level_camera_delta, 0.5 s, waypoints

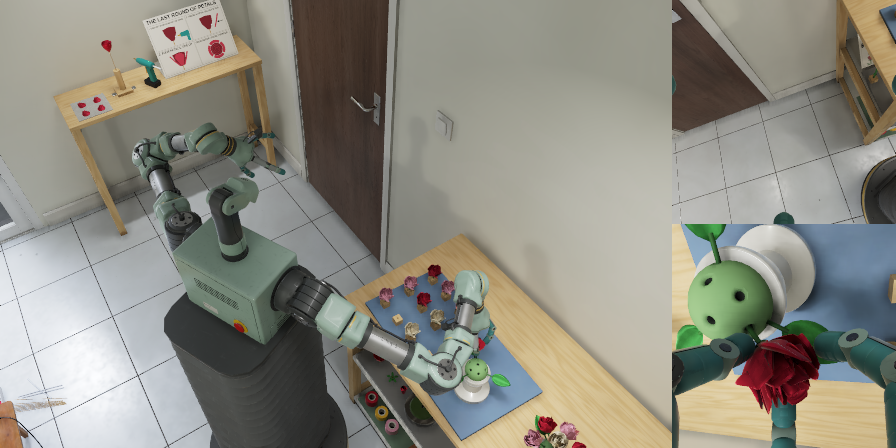R 365 1537 895, 16 96 -22, 19 19 96, 45, tips 0 -30 146, 27 15 147, -26 15 147. L -260 1215 1379, 63 69 36, 60 -13 -79, 142, tips 0 82 147, 71 -41 147, -71 -41 147. Base. Camera 1708, -3 74 67, 100 4 0

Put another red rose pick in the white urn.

R500503502500500500516t500492500i506504500m492504500 L500500500500500500500 B500500500
